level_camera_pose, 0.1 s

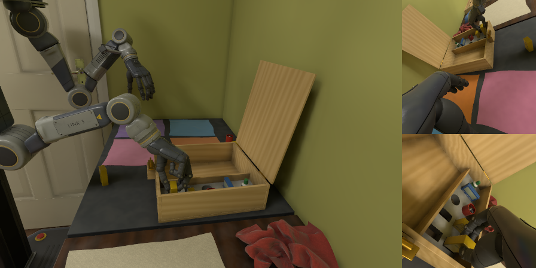R -53 378 507, 6 96 -27, 98 0 22, 13, tips 15 31 124, 24 60 125, 6 60 125, -10 43 56, -22 42 51. L -253 246 938, 0 100 0, -72 0 70, 96, tips 15 12 123, 21 -106 124, 4 -106 125, -13 -107 122, -28 -104 102. Base. Camera 469, 2 40 92, 100 -5 0
R487594377506596473598500522013t500500500i500500500m500500500r500500500l500500500 L437562485500600500428500570096t500500500i500500500m500500500r500500500l500500500 B500500500

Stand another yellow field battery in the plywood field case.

R487595376506596473598500522000t501515496i499492497m499492497
